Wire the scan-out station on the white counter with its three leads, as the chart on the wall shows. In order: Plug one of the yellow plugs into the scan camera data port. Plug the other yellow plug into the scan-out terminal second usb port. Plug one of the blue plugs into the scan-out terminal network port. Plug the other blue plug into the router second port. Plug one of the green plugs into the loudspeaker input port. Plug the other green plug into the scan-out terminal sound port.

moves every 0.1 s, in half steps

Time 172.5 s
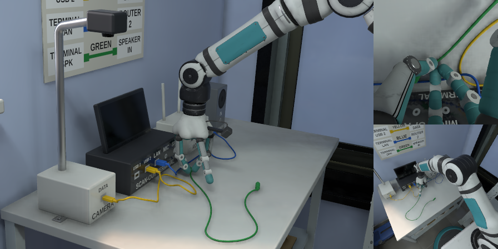C517 R507626551501600500400501493003t500491647i611464631m507508648r493508648l388464629e587507519

R502508501t500502499m495495500r505495500
R503502499t500508496i500501500m493493494r507493494l501500501
Rt500514491i497501503m488486490r512486491l503501503
Rt500518488i494502505m486485488r514484488l505502505
Ri494502505r514485490l506502505
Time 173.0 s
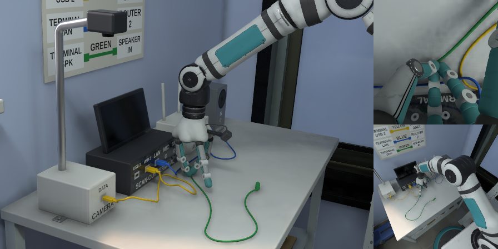C517 R507627551500600500400500493000t500495646i607465634m506504649r494504649l390465631e586508519

Ri494502505l506502505
Ri494502504r514485488l506502505
R504500500i496501503l506502504
R505502499l506502504
R515502495l507502504
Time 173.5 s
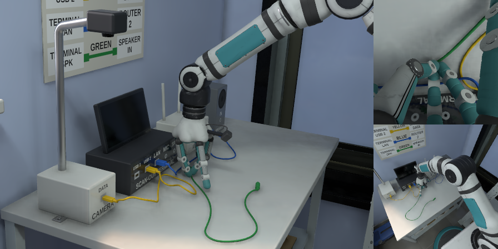C517 R507627551500600500400500493000t500495646i599468641m506504649r494503650l399468639e586508519

R532504486l507502504
R545504480l507502504
R548504478l506502503
R551504477l505501503
R552504475l504501502
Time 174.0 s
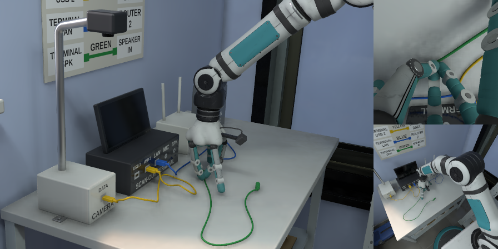C517 R517627546499600500400499493000t500495646i600467640m505504649r494503650l408470644e592501516

R546504478
R537504485
R524504491
R515504495
R508504498
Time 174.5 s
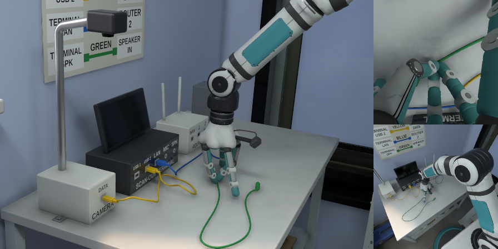C517 R524627543499600500400499493000t500495646i600467640m505504649r494503650l411471645e595496514

hold
hold
R507498500t500513491i501500499m489488490r512488490l497499499
R509490501t500501497i504499497m497500497r505498495l489496494
R515470502t500489501i511497491m502507497r498508498l483494489
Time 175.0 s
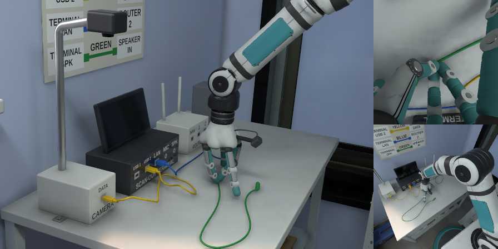C517 R525626543500600500400500493000t500494646i599468641m506504649r494503649l407470643e596496514

R526448504t500487501i513496490m505511499r496511499l486496491
R537436504t500488502m507513501r494513501l488496491
R545430503i506498494m504507500r496507499l491497493
R540440503i503499497
R528458503i502499498
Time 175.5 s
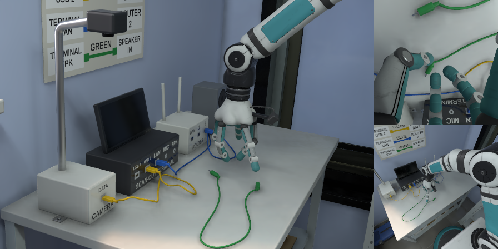C517 R534611543500600500400500493022t500481647i611464630m511515647r489515647l388463630e608486511

R518478501
hold
R502496501
hold
hold
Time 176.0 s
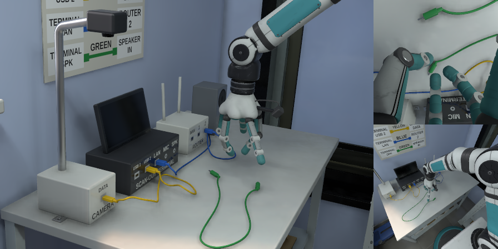C517 R536608543500600500400500493022t500481647i613463629m511515647r489515646l387463629e611484510

hold
R497506505500492500500t500499500m500501500r500501500
R489514510500482500500
R478526517500470500500
R467536524500460500500
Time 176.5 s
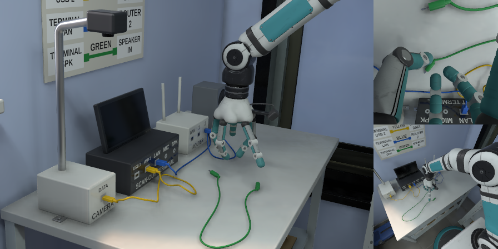C517 R532612546501600500403501475023t500480647i613463629m511516647r489516646l387463629e607487512

R464546525500456500500
R467552524499458502500
R477550519501468503500
R486544512501480503500
R495532504502490501500
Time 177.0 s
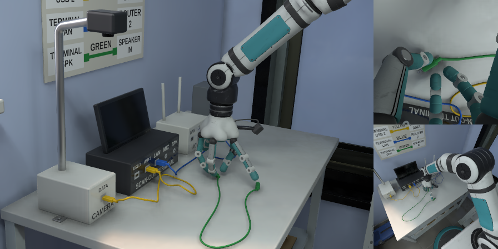C517 R524626551500600500415500448024t500480647i613463629m511516647r489516646l387463629e596497518

R501522503
R503514499
R502508501t500502500m499498500r501499500
Rt500505500m497496500r503496500
hold
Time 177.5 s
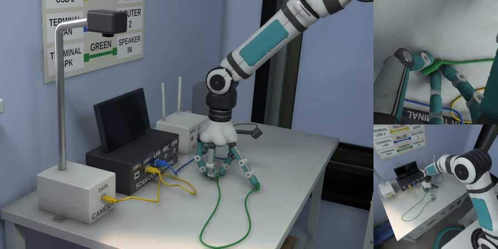C517 R524628551500600501415500447018t500483647i613463629m510514647r490514647l387463629e594499518

R504506500t500505500m497496500r503496500
Rt500505500m497496500r503496500
Rt500505500m497496500r503496500
Rt500501500m497496500r501498500
Rt500503498m498498498r502497498
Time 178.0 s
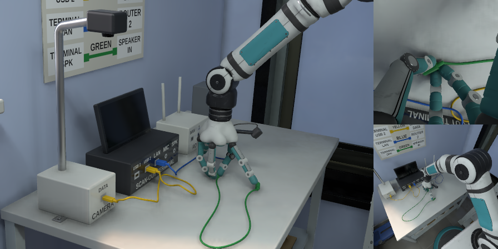C517 R524628551500600501415500447010t500486647i613463629m507510647r492510647l387463629e595499518

Rt500510494i496501504m495494495r505493495l502501502
Rt500517490i494502505m492490492r509489492l506502505
Rt500518489i494502505m491488491r509488491l507503506
Rt500516490i494502505l506502505
Ri494502505l506502505
